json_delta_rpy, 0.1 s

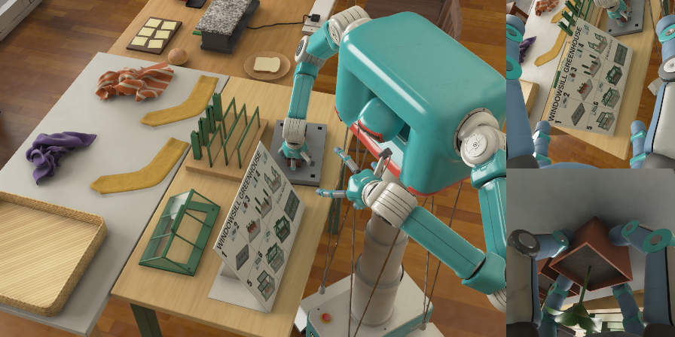R 146 -353 52, -18 -26 -95, 78 -62 2, 42, tips 0 -27 123, 30 0 123, 0 29 123, -29 0 123. L 314 145 518, -11 -85 -51, -99 5 13, 126, tips 0 73 123, 73 0 123, 0 -73 123, -73 0 123. Base. Camera 920 878 1564, -30 -61 -73, -88 48 -3

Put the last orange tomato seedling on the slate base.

{"right": {"grip": 0.36, "thumb": {"thumb_x": 0.0, "thumb_y": -1.3, "thumb_z": 0.0}, "index": {"index_x": 2.2, "index_y": 0.0, "index_z": 0.1}, "middle": {"middle_x": 0.0, "middle_y": 1.8, "middle_z": 0.5}, "ring": {"ring_x": -2.3, "ring_y": 0.0, "ring_z": 0.0}}}
